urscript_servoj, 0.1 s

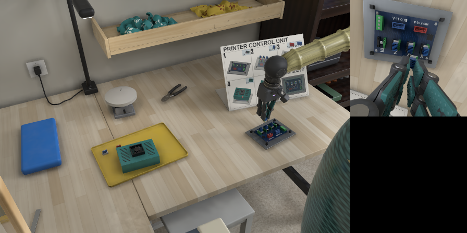R joints 130 67 43 131 90 71 -102, 563 -328 94, 9 0 -100, 35 94 3, 8. Torso joints 549. Camera 22 687 958, 57 -54 -62, -70 -71 -4
servoj([2.2673, 1.1766, 0.7446, 2.2846, 1.5708, 1.2358, -1.7716])
rq_move(236)
set_torso([0.549])

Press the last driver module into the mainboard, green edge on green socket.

servoj([2.2925, 1.2443, 0.7127, 2.2574, 1.6170, 1.2999, -1.9595])
rq_move(254)
